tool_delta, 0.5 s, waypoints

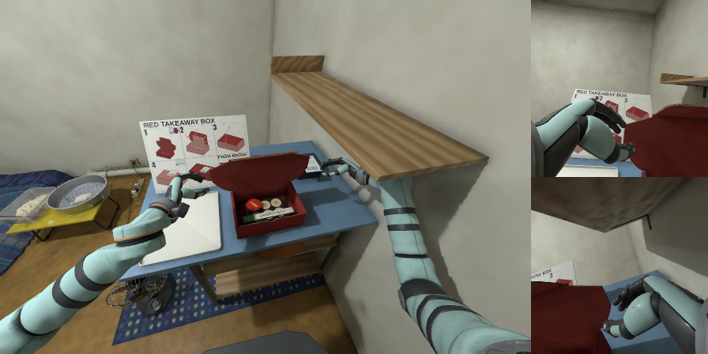R 215 402 480, -90 42 12, 13 0 99, 26, tips 13 20 105, 18 58 106, 4 58 105. L -171 362 358, 59 50 63, 54 34 -77, 26, tips 13 -20 104, 18 -59 105, 4 -59 105. Base. Head -11 36. Camera 1387, 1 68 74, 100 -2 0

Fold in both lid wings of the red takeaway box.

R511556524501500500499 L451431546481514464501t500500500m501500500 B500500500
